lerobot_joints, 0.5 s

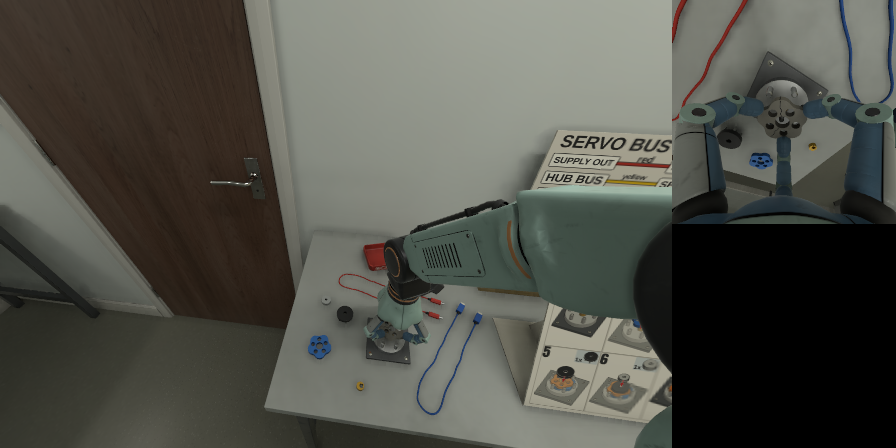R joints -20 11 120 -7 39 -156, 360 129 56, 1 -2 -100, -100 -1 -1, 47, tips 0 -33 136, 27 15 133, -27 15 133. Torso joints 188. Base. Camera 61 221 625, 74 10 -66, 13 -99 0
{"j1.pos": -19.8, "j2.pos": 10.7, "j3.pos": 119.8, "j4.pos": -7.4, "j5.pos": 39.3, "j6.pos": -155.7, "grip.pos": 33, "thumb_x.pos": 0.0, "thumb_y.pos": -33.2, "thumb_z.pos": 135.9, "index_x.pos": 27.1, "index_y.pos": 15.5, "index_z.pos": 133.0, "middle_x.pos": -26.6, "middle_y.pos": 15.0, "middle_z.pos": 133.0, "t1.pos": 188.4, "forward.pos": 0.0, "left.pos": 0.0, "turn_left.pos": 0.0}

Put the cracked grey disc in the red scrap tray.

{"j1.pos": -18.9, "j2.pos": 15.2, "j3.pos": 108.0, "j4.pos": -9.6, "j5.pos": 47.1, "j6.pos": -152.7, "grip.pos": 23, "thumb_x.pos": 0.0, "thumb_y.pos": -29.2, "thumb_z.pos": 133.9, "index_x.pos": 23.1, "index_y.pos": 12.5, "index_z.pos": 132.0, "middle_x.pos": -22.1, "middle_y.pos": 12.8, "middle_z.pos": 131.4, "t1.pos": 188.4, "forward.pos": 0.0, "left.pos": 0.0, "turn_left.pos": 0.0}
